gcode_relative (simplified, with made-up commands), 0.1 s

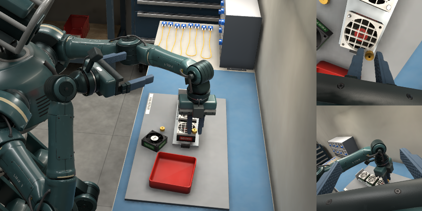R 417 -141 357, 72 69 -7, 68 -73 -8, 110. L 585 -8 68, -1 -1 -100, 99 12 -1, 22. Base. Camera 564 -1094 917, -7 81 -58, 99 10 2

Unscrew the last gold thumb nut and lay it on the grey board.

T2 G91 G1 X0.0 Y0.0 Z0.0 A0.0 B-0.2 C-11.5 S21.7
